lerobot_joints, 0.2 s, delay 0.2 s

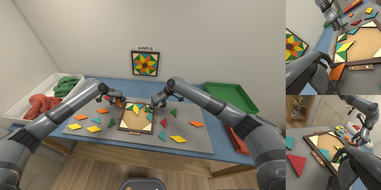R joints 44 45 -48 91 92 -70 -58, 552 -99 54, 0 -1 -100, -13 99 -1, 25, tips 17 18 108, 27 75 109, 6 44 75, -13 40 66. L joints 34 48 -38 93 77 -61 -34, 598 171 54, 0 1 -100, -42 91 1, 19, tips 17 -22 108, 26 -71 109, 6 -45 64, -14 -42 57. Torso joints 677. Base. Camera 130 0 632, 68 0 -73, -1 -100 0
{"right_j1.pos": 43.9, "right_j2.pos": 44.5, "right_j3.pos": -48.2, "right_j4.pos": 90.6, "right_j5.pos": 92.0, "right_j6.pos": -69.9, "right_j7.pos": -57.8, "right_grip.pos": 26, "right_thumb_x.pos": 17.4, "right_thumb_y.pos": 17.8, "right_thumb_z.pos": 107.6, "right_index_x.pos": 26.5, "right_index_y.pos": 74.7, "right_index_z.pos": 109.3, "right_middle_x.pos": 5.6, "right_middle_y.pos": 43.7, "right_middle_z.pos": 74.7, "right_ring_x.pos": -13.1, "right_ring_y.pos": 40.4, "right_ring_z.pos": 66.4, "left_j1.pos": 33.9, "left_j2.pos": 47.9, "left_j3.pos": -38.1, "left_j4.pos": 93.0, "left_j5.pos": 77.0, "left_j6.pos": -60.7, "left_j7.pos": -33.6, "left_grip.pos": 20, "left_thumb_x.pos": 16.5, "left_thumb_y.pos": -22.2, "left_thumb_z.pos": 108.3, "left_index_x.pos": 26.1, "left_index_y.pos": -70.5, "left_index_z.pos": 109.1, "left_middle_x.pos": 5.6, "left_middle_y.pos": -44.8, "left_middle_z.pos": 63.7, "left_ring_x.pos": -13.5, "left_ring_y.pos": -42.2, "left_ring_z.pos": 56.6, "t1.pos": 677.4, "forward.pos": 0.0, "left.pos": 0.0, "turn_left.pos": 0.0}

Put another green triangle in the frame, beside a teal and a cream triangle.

{"right_j1.pos": 35.8, "right_j2.pos": 55.2, "right_j3.pos": -44.6, "right_j4.pos": 99.4, "right_j5.pos": 89.1, "right_j6.pos": -60.9, "right_j7.pos": -45.1, "right_grip.pos": 26, "right_thumb_x.pos": 17.5, "right_thumb_y.pos": 17.9, "right_thumb_z.pos": 107.6, "right_index_x.pos": 26.1, "right_index_y.pos": 74.0, "right_index_z.pos": 109.3, "right_middle_x.pos": 5.6, "right_middle_y.pos": 43.7, "right_middle_z.pos": 73.9, "right_ring_x.pos": -13.2, "right_ring_y.pos": 40.4, "right_ring_z.pos": 66.5, "left_j1.pos": 45.8, "left_j2.pos": 36.0, "left_j3.pos": -44.1, "left_j4.pos": 81.4, "left_j5.pos": 88.9, "left_j6.pos": -75.7, "left_j7.pos": -62.9, "left_grip.pos": 4, "left_thumb_x.pos": 17.4, "left_thumb_y.pos": -28.2, "left_thumb_z.pos": 106.4, "left_index_x.pos": 25.1, "left_index_y.pos": -64.2, "left_index_z.pos": 106.9, "left_middle_x.pos": 5.6, "left_middle_y.pos": -44.9, "left_middle_z.pos": 63.4, "left_ring_x.pos": -13.3, "left_ring_y.pos": -41.9, "left_ring_z.pos": 57.1, "t1.pos": 677.1, "forward.pos": 0.0, "left.pos": 0.0, "turn_left.pos": 0.0}
